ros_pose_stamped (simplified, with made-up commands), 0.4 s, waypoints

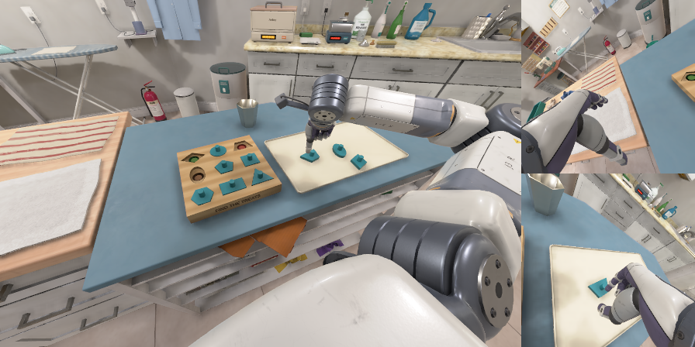R 416 -421 1040, -1 0 -100, 61 -80 -1, 15, tips 15 26 124, 15 68 126, 6 44 74, -10 40 66, -22 39 59. L 523 218 1253, 0 0 -100, -100 0 0, 96, tips 15 12 123, 21 -106 124, 4 -106 125, -13 -107 122, -28 -104 102. Base. Camera 117 -43 1392, 58 -37 -73, -53 -84 0
right_pose: {position: {x: 0.4159, y: -0.4212, z: 1.0404}, orientation: {x: -0.948, y: -0.320, z: 0.002, w: 0.002}}
right_gripper: {position: 0.0152}
right_thumb: {thumb_x: 0.0149, thumb_y: 0.0258, thumb_z: 0.1242}
right_index: {index_x: 0.0149, index_y: 0.0683, index_z: 0.1257}
right_middle: {middle_x: 0.0061, middle_y: 0.0438, middle_z: 0.0740}
right_ring: {ring_x: -0.0097, ring_y: 0.0399, ring_z: 0.0657}
right_little: {little_x: -0.0217, little_y: 0.0391, little_z: 0.0594}
left_pose: {position: {x: 0.5231, y: 0.2183, z: 1.2533}, orientation: {x: 0.707, y: -0.707, z: 0.001, w: 0.001}}
left_gripper: {position: 0.0960}
left_thumb: {thumb_x: 0.0150, thumb_y: 0.0120, thumb_z: 0.1231}
left_index: {index_x: 0.0211, index_y: -0.1056, index_z: 0.1242}
left_middle: {middle_x: 0.0040, middle_y: -0.1062, middle_z: 0.1253}
left_ring: {ring_x: -0.0126, ring_y: -0.1069, ring_z: 0.1215}
left_little: {little_x: -0.0282, little_y: -0.1044, little_z: 0.1022}
base: {forward: 0.0000, left: 0.0000, turn_left: 0.000}

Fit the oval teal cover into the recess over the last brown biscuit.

right_pose: {position: {x: 0.4051, y: -0.5814, z: 1.0174}, orientation: {x: -0.933, y: -0.359, z: -0.001, w: -0.002}}
right_gripper: {position: 0.0154}
right_thumb: {thumb_x: 0.0150, thumb_y: 0.0251, thumb_z: 0.1243}
right_index: {index_x: 0.0147, index_y: 0.0680, index_z: 0.1256}
right_middle: {middle_x: 0.0060, middle_y: 0.0439, middle_z: 0.0743}
right_ring: {ring_x: -0.0098, ring_y: 0.0401, ring_z: 0.0655}
right_little: {little_x: -0.0213, little_y: 0.0391, little_z: 0.0589}
left_pose: {position: {x: 0.5235, y: 0.2185, z: 1.2531}, orientation: {x: 0.707, y: -0.707, z: 0.000, w: 0.000}}
